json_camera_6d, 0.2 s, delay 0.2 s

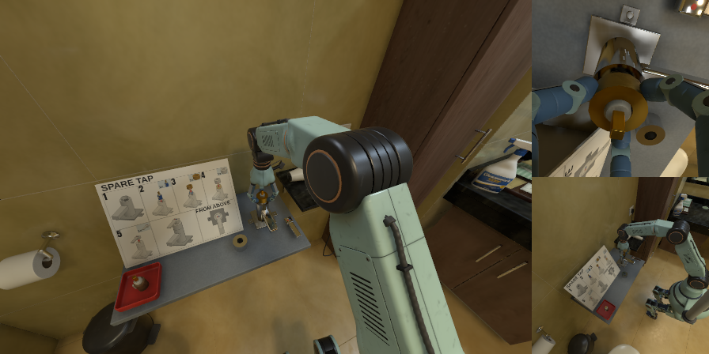R -13 78 701, 0 78 62, 11 62 -78, 39, tips 0 -29 145, 22 13 145, -24 14 145. Camera 632, 0 -78 -62
{"arm": {"position": [-0.013, 0.078, 0.701], "rotation": [0.994, -0.069, 0.088, 0.112, 0.619, -0.778], "gripper": 0.039, "thumb": [0.000, -0.029, 0.145], "index": [0.022, 0.013, 0.145], "middle": [-0.024, 0.014, 0.145]}}

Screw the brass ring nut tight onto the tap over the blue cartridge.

{"arm": {"position": [-0.013, 0.078, 0.701], "rotation": [0.951, 0.192, -0.243, -0.310, 0.592, -0.744], "gripper": 0.024, "thumb": [0.000, 0.005, 0.127], "index": [-0.017, -0.010, 0.114], "middle": [0.015, -0.011, 0.114]}}
